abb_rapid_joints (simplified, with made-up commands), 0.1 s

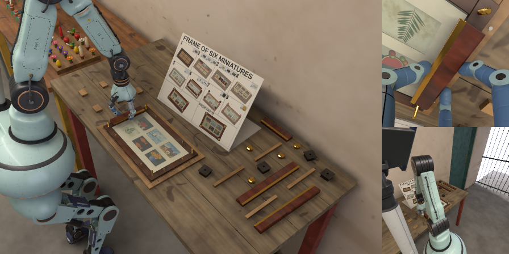R joints 16 7 140 3 23 -107, 272 -89 38, 0 -3 -100, 1 100 -3, 40, tips 0 -30 147, 23 14 146, -24 14 146. Torso joints 220. Base. Camera -273 -1152 1075, 46 56 -69, 78 -63 1
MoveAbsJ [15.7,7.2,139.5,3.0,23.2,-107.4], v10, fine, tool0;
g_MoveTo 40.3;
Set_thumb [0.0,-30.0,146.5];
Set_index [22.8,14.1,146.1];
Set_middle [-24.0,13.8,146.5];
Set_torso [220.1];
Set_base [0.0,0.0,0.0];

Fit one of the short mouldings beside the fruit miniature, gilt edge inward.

MoveAbsJ [15.6,8.0,139.7,3.0,22.3,-107.4], v40, fine, tool0;
g_MoveTo 24.9;
Set_thumb [0.0,-23.3,144.6];
Set_index [21.6,9.6,145.1];
Set_middle [-23.5,9.4,145.8];
Set_base [0.1,0.1,0.0];
